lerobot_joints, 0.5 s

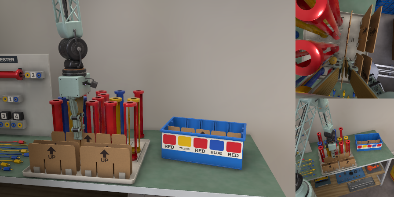R joints -14 41 133 0 6 48, 566 137 930, 0 0 -100, -56 -83 0, 2. Torso joints 239. Base. Camera 374 -948 1311, 41 89 -22, 91 -42 -1
{"j1.pos": -14.3, "j2.pos": 40.6, "j3.pos": 133.3, "j4.pos": 0.3, "j5.pos": 5.9, "j6.pos": 47.8, "grip.pos": 1, "t1.pos": 239.4, "forward.pos": 0.0, "left.pos": 0.0, "turn_left.pos": 0.0}

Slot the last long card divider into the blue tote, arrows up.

{"j1.pos": -13.1, "j2.pos": 30.1, "j3.pos": 130.9, "j4.pos": 0.1, "j5.pos": 18.9, "j6.pos": 46.7, "grip.pos": 0, "t1.pos": 239.5, "forward.pos": 0.0, "left.pos": 0.0, "turn_left.pos": 0.0}
